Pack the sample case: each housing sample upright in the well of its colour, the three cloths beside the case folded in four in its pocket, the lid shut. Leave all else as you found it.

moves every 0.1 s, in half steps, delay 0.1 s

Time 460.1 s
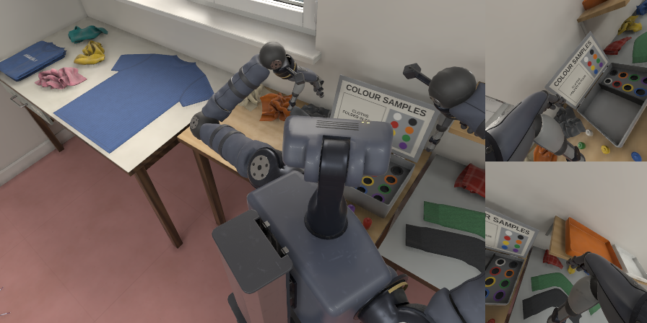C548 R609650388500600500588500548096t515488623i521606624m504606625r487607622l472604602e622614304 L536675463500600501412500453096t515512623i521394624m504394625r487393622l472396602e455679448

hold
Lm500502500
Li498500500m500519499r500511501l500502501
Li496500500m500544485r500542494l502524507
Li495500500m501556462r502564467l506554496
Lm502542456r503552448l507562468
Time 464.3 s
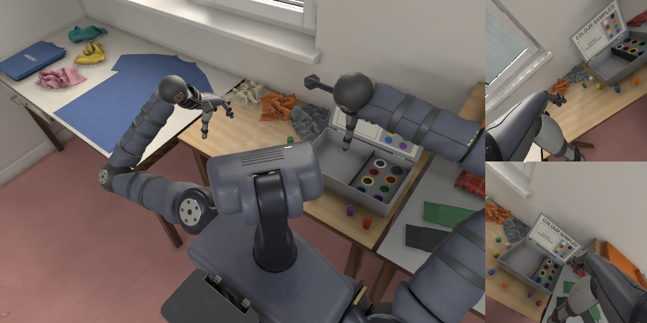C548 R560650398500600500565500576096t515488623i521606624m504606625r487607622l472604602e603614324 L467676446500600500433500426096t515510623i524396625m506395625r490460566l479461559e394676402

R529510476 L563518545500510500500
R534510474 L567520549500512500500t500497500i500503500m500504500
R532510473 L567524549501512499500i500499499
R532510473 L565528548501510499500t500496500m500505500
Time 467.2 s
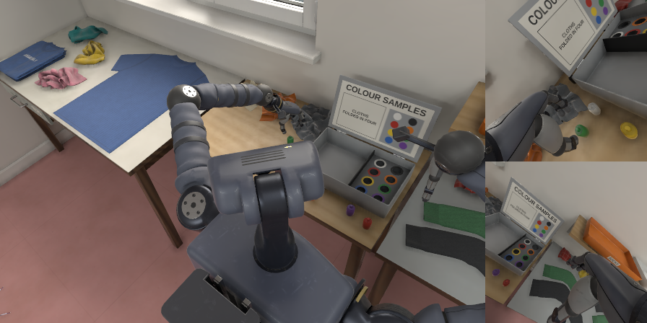C548 R598662367500600500565500576096t515488623i521606624m504606625r487607622l472604602e626634283 L527728488500600500409500458046t515484624i523423625m506423625r490460566l479461559e447645437

L499522499t500495500i500502500m500502500r500500499
L499530499t500500501i501500500m500499500r500500501
L500534500t500495500i500503500m500502500r500499500e517508506
L500536500t500499500i500501500m500500501r500500501e527496504
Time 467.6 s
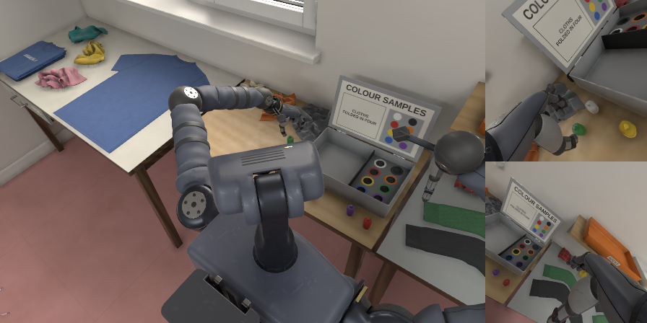C548 R598662367500600500565500576096t515488623i521606624m504606625r487607622l472604602e626634283 L527732488500600500409500458043t515481624i524424625m506424625r490460565l479461559e448647438

L500536500500502500500t500500499m500501500e535492504
L499532499t500502500e534492503
L497524500500500500500e528494503
L499514501e518496501
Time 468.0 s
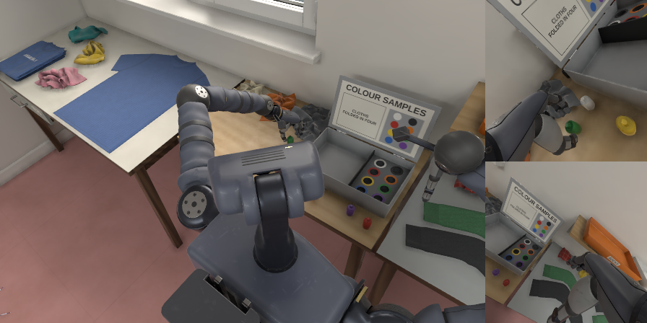C548 R598663367500600500565500576096t515488623i521606624m504606625r487607622l472604602e626634283 L527739488500600500409500459042t515481624i524425625m506424625r490460566l479460559e454646439

hold
L499504499
hold
hold
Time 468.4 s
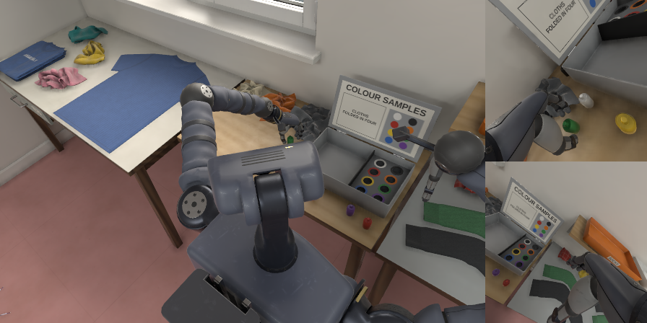C548 R598662367500600500565500576096t515488623i521606624m504606625r487607622l472604602e626634283 L527741488500600500409500459043t515482624i524425625m506424625r490460566l479460559e456645439

L501498499t500495500i500504500m500504500
Li500505500
Lt500495500i500505500m500504500
Lt500495500i500505500m500504500
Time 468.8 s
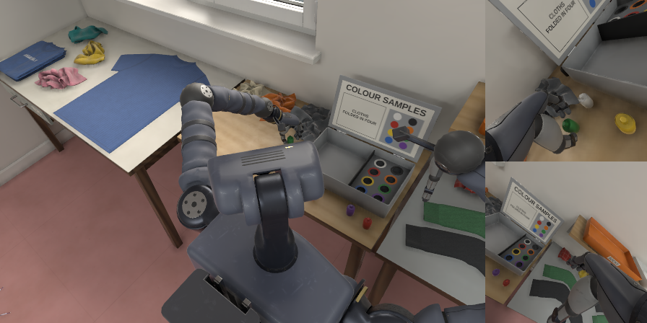C548 R598662367500600500565500576096t515488623i521606624m504606625r487607622l472604602e626634283 L527741488500600500409500458035t515478624i524429625m506428625r490460566l479460559e456645439

Lt500496500i500505500m500504500
Lt500496500i500505500m500504500
Lt500495500i500505500m500504500
Lt500495500i500505500m500504500
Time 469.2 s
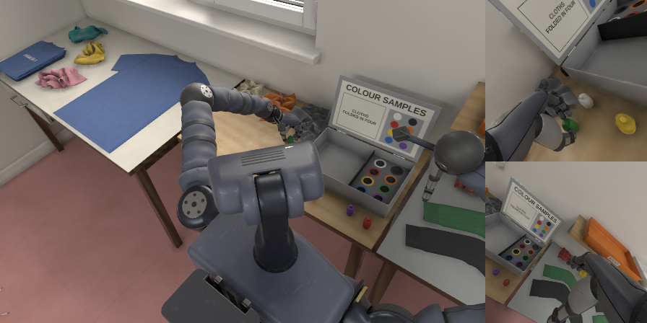C548 R598662367500600500565500576096t515488623i521606624m504606625r487607622l472604602e626634283 L527741488500600500409500458024t515473625i524435625m506433625r490460566l479460559e456645439

Lt500495500i500505500m500504500
Lt500500499i500505500m500499500
Lt500496498i500502499m500501499r500500499
Lt501491498i499502499m500503499r500499498l500500499
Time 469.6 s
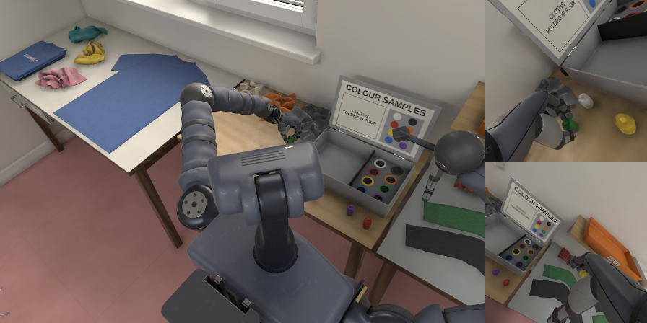C548 R598662367500600500565500576096t515488623i521606624m504606625r487607622l472604602e626634283 L527741488500600500409500458021t515472625i524439626m506434625r490460566l479460559e456645439

Lt501488497i499503498m500505498r500500497l501500497
Lt501492498i499503499m500504499r500500497
Li499504499r500500497
Lr500500497l500500498
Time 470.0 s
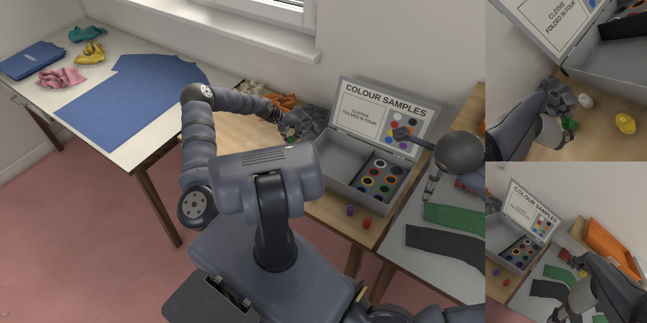C548 R598662367500600500565500576096t515488623i521606624m504606625r487607622l472604602e626634283 L527741488500600500409500459019t515470624i524438625m506434625r490460563l479460557e456645439

Lr500500497l500500498
hold
Lr500500497l500499498
Lt500495499i500503499m500503499
Lt500498500i500501500m500501500r500499500l501500500
Lt500501500i500499500m500499500r500500502l500501501
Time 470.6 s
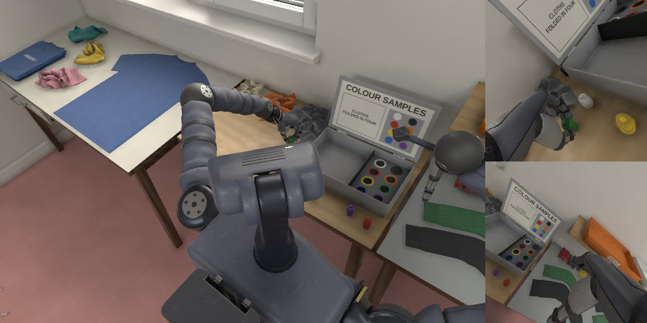C548 R598662367500600500565500576096t515488623i521606624m504606625r487607622l472604602e626634283 L527741488500600500409500458019t515470624i524438625m506434625r490460559l479460553e456645439

Lt500502500i500497500m500498500
Lt500503500i500496500m500496500
Lt500504500i500495500m500495500
Lt500505500i500493500r500500502l500500502
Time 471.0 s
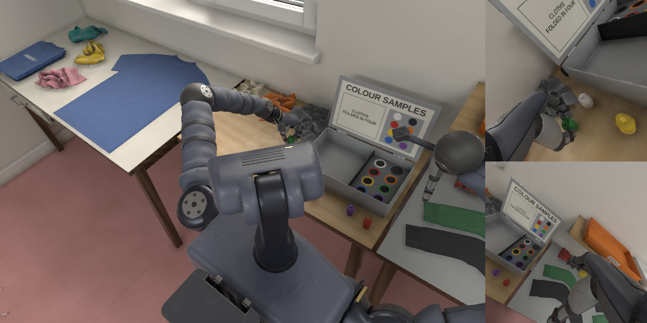C548 R598662367500600500565500576096t515488623i521606624m504606625r487607622l472604602e626634283 L527741488500600500409500458024t515472624i524436625m506432625r491460561l478461554e456645439

Lm500499500r500499503l500500504
Lr499499503
Lr499500503l501501502
Ll501500502
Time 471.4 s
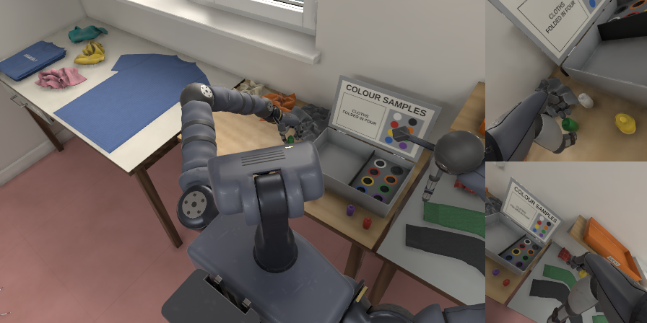C548 R598662367500600500565500576096t515488623i521606624m504606625r487607622l472604602e626634283 L527741488500600500409500458033t515477624i524429625m506429625r490459563l478461558e456645439

L500502503r500500502e508498500
L499504504e513498501
L499504504e511496500
L499504504
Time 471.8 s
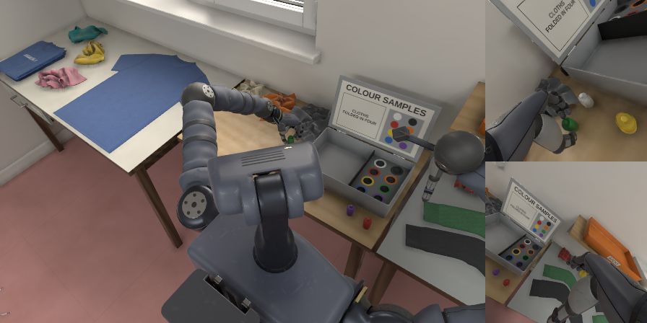C548 R598662367500600500565500576096t515488623i521606624m504606625r487607622l472604602e626634283 L527742489500600500409500459033t515477624i524429625m506429625r490460566l479461560e458645439

hold
hold
hold
Lt500496500i500505500m500505500
hold
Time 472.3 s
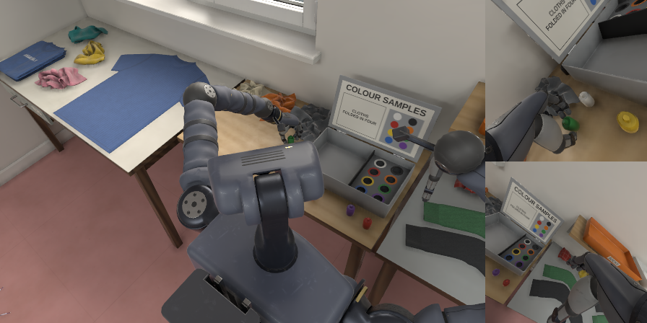C548 R598662367500600500565500576096t515488623i521606624m504606625r487607622l472604602e626634283 L526742489500600500409500459033t515477624i524429625m506429625r490459566l479461560e458645439

Lt500496500i500505500m500505500
Lt500496500i500506500m500505500
Li500505500m500505500
Lt500496500i500506500m500505500
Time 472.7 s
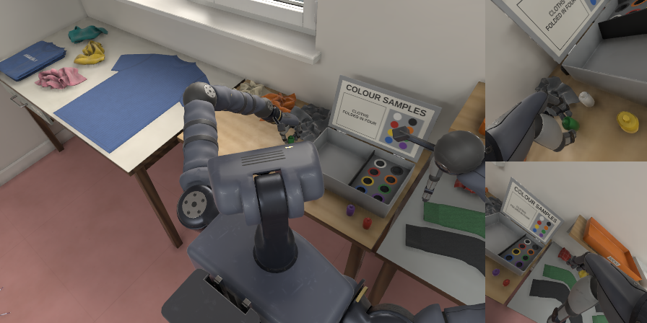C548 R598662367500600500565500576096t515488623i521606624m504606625r487607622l472604602e626634283 L526742489500600500409500459023t515473624i524435626m506435625r490459566l479461560e458645439

Lt500498499i500501499m500501499
Lt501493498i499503498m500502498r500500499l500500499
Lt501488497i499504498m500503498r500500497l500500497
Lm500504498
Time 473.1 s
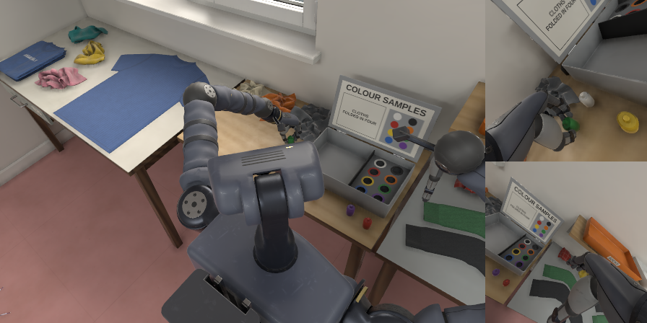C548 R598662367500600500565500576096t515488623i521606624m504606625r487607622l472604602e626634283 L526742489500600500409500458021t515473624i524437625m506437625r490459566l479461560e458645439

Li499505499r500500497
Li499506499m500505499r500500497l501499498
Ll501499498
Lr500500497l501499498
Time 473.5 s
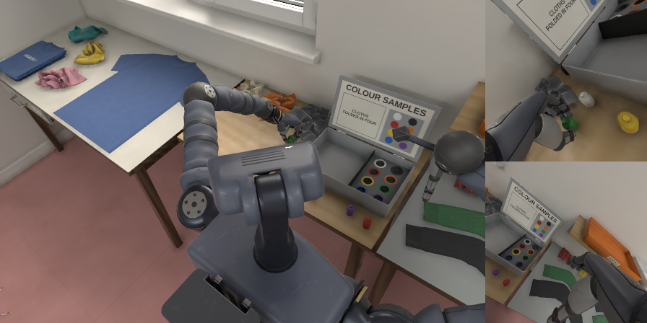C548 R598662367500600500565500576096t515488623i521606624m504606625r487607622l472604602e626634283 L526742489500600500409500458019t515471624i524437625m506437625r490459562l479460556e458645439

Li499506498l500500498
Lm499505498r500499497l500500498
hold
L500492500r500499498l500499498
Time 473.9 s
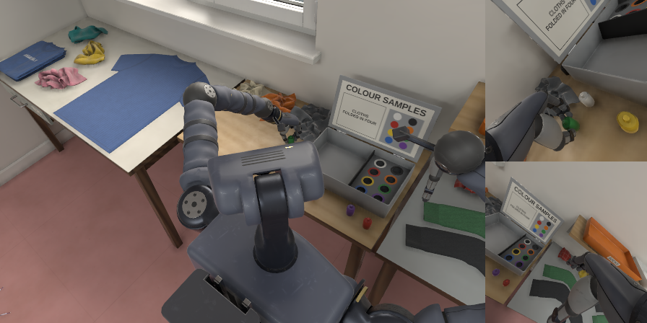C548 R598662367500600500565500576096t515488623i521606624m504606625r487607622l472604602e626634283 L526742489500600500409500458019t515471624i524437625m506437625r490459559l479460553e458645439

L500480500
L501460499e487478493
L500442497r500499499l500499499e482470490
L497428494e474462486
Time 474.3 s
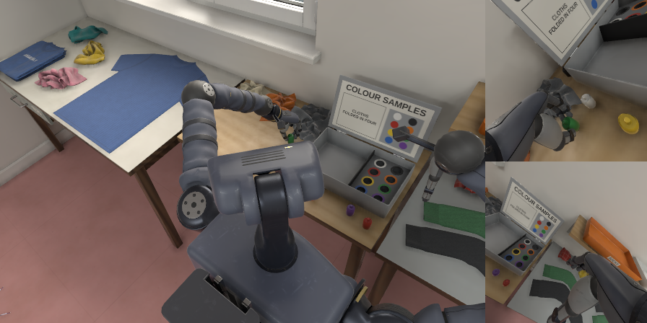C548 R598662367500600500565500576096t515488623i521606624m504606625r487607622l472604602e626634283 L527738489500600500409500458019t515471624i524437625m506437625r490458557l478459552e457643438

L494420492e469460483
L493418487e464460479
L491420480e460464478
L487422473e455466475
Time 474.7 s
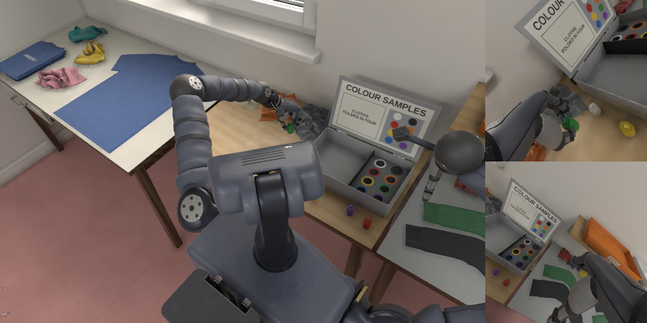C548 R598663367500600500565500576096t515488623i521606624m504606625r487607622l472604602e626634283 L525720487500600500409500458019t515471624i524437625m506437625r490458556l478458551e449632433

L486422466e455464472
L481424459
L480426455
L480434455
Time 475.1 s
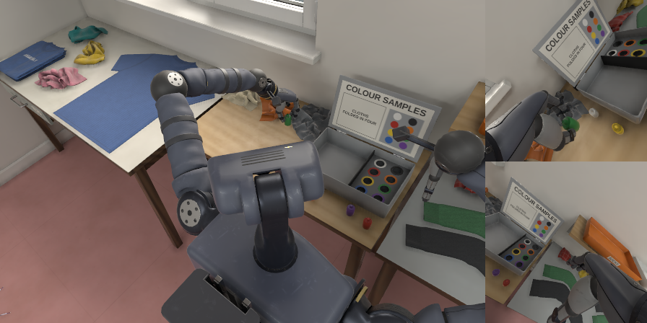C548 R598662367500600500565500576096t515488623i521606624m504606625r487607622l472604602e626634283 L523705481500600500409500458019t515471624i524437625m506437625r490458556l478458551e441626429

L480446458
L486462469
L491478480
L497490492
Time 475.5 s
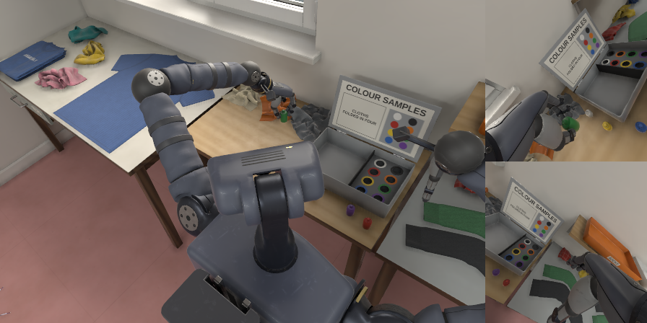C548 R598662367500600500565500576096t515488623i521606624m504606625r487607622l472604602e626634283 L519694472500600500409500458019t515471624i524437625m506437625r490458556l478458551e434620421

L500498497
hold
hold
L497498500t499490497r499499499
L493498501500498500500
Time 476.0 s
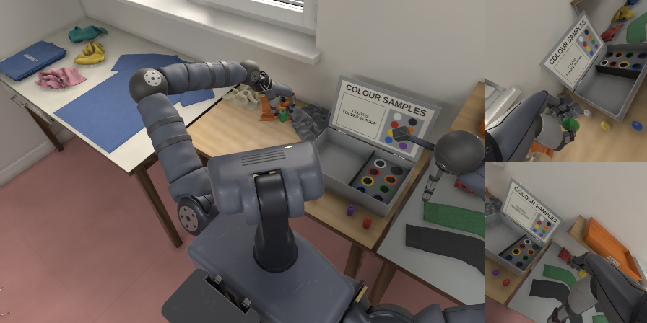C548 R598662367500600500565500576096t515488623i521606624m504606625r487607622l472604602e626634283 L518693471500600500409500459019t515471624i524437625m506437625r490458556l478458551e433619421

L484498504500496500500
L472496506500494500500
L462494507500492500500
L452494509500492500500
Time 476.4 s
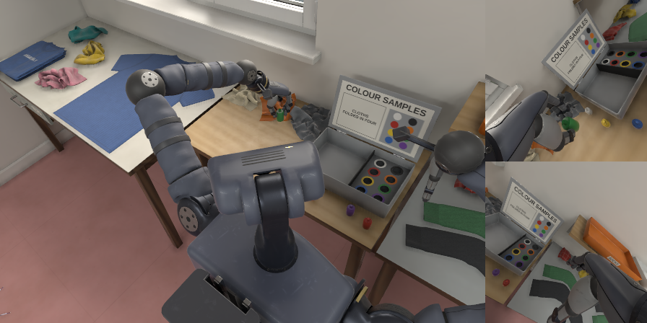C548 R598662367500600500565500576096t515488623i521606624m504606625r487607622l472604602e626634283 L515692472500600500410500456019t514471624i524437625m506437625r490457556l478458551e431619419

L445496508500490500500
L439500505500488500500t502489498e449520481
L438504503500488500500e445528479
L436510499499488501500e446532478
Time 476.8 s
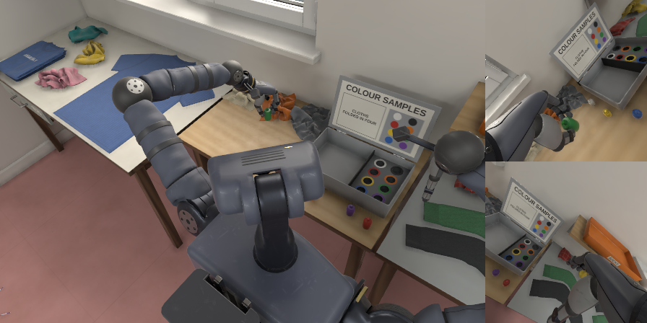C548 R598662367500600500565500576096t515488623i521606624m504606625r487607622l472604602e626634283 L502691473500600500414500449019t514471624i524437625m506437625r490457556l478458551e418623414

L441516495500488503500e447536479
L448524491500488503500e449542481
L456532485500490500500e452550483
L470540479500492500500e455564489
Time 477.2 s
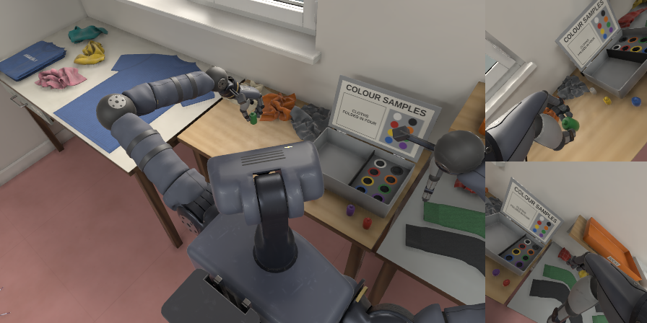C548 R598662367500600500565500576096t515488623i521606624m504606625r487607622l472604602e626634283 L491695472500600500419500442019t515471624i524437625m506437625r490457556l478458551e410630411

L488544475e462580499
L510544470e472596509
L527538470e487600518
L538530473499504501500e503592525
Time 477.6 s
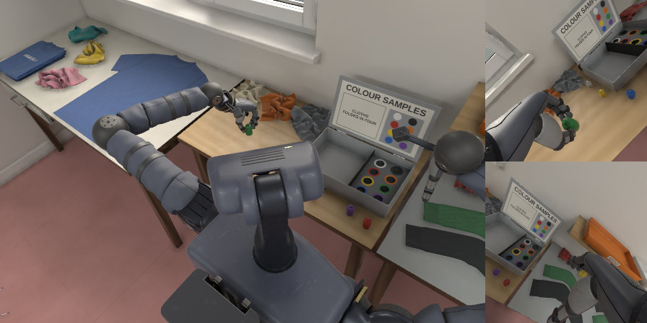C548 R597662367500600500565500576096t515488623i521606624m504606625r487607622l472604602e626634283 L489705466500600500421500439019t515471624i524437625m506437625r490457556l478458551e401652411

L546524473499508501500e514584531
L555518473500508500500e523580534
Re499498501 L561510473500510500500e534566534
L565504471500512500500e544556538
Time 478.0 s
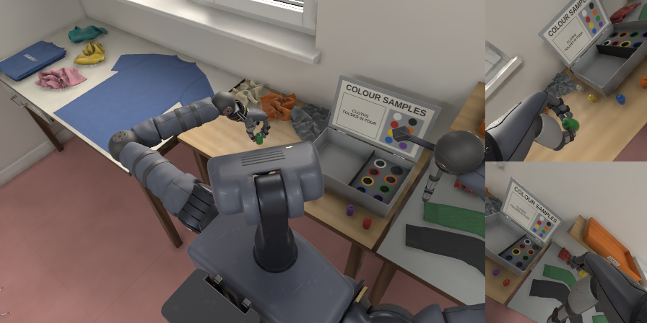C548 R598662367500600500565500576096t515488623i521606624m504606625r487607622l472604602e626634283 L498709461500600500418500442019t515471624i524437625m506437625r490457556l478458551e404665416

L572494470500512500500e550546541
L572490473500512500500e556534541
L565486474500512500500e550522535
L559484477500510500500e550514532
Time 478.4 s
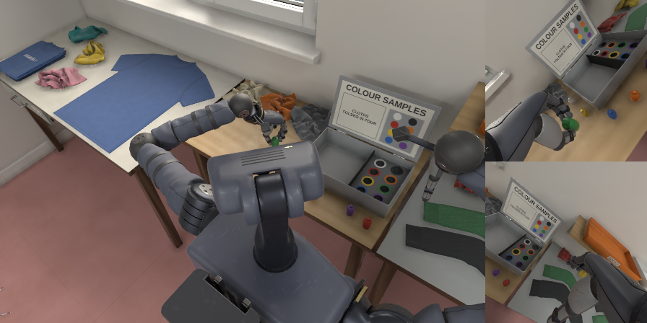C548 R598662367500600500565500576096t515488623i521606624m504606625r487607622l472604602e626634283 L512709455500600500414500450019t515471624i524437625m506437625r490457556l478458551e414674424

L552482478500508500500e545508528
L547482481500508500500e538502524
L539482483500506500500e534500520
L531484486501506499500e526498514
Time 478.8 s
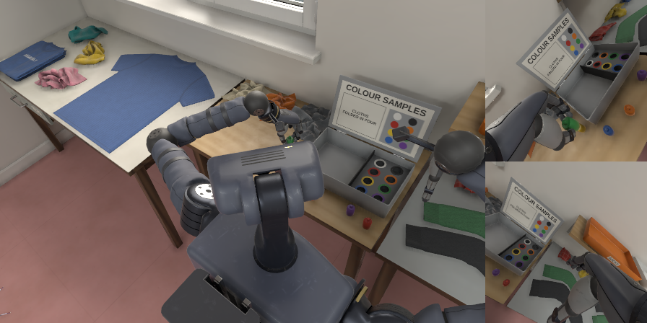C548 R598663367500600500565500576096t515488623i521606624m504606625r487607622l472604602e626634283 L523705451500600500410500456019t515471624i524437625m506437625r490457556l478458551e424676431

L521488490
L511492494499502499500
hold
hold
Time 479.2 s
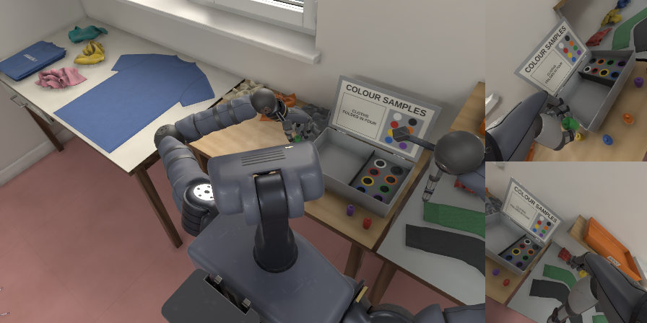C548 R598662367500600500565500576096t515488623i521606624m504606625r487607622l472604602e626634283 L528702449500600500409500458019t515471624i524437625m506437625r490457556l478458551e429676433

L507500496
L520500491
L538502484
L552502478
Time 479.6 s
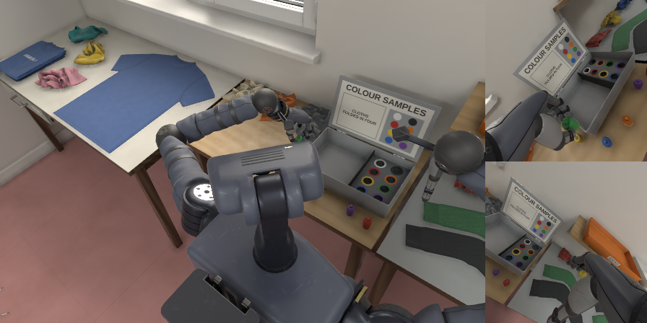C548 R597662367500600500565500576096t515488623i521606624m504606625r487607622l472604602e626634283 L531702447500600500409500458019t515471624i524437625m506437625r490457556l478458551e433678435

L565504471
L572506467
L575508467
L575510467
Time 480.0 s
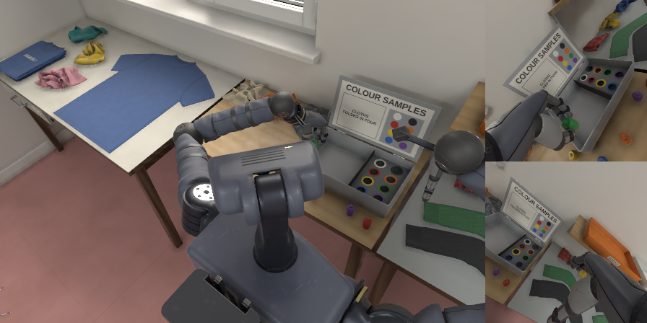C548 R598662367500600500565500576096t515488623i521606624m504606625r487607622l472604602e626634283 L543703442500600500409500458019t515471624i524437625m506437625r490457556l478458551e444680438

L573512468e576506508
L572514467
L572514467
L572514467
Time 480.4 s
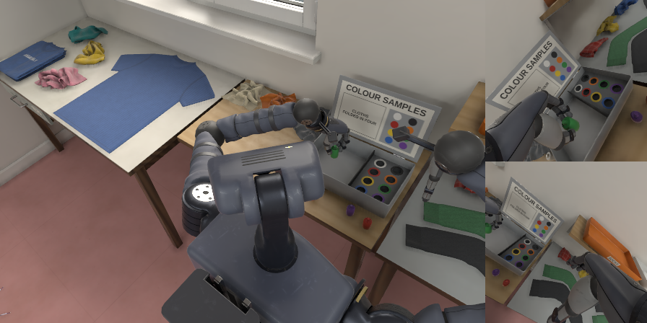C548 R598662367500600500565500576096t515488623i521606624m504606625r487607622l472604602e626634283 L559706435500600500409500458019t515471624i524437625m506437625r490457556l478458551e461682440

L570516468
L569518467
L569520467
L570520468
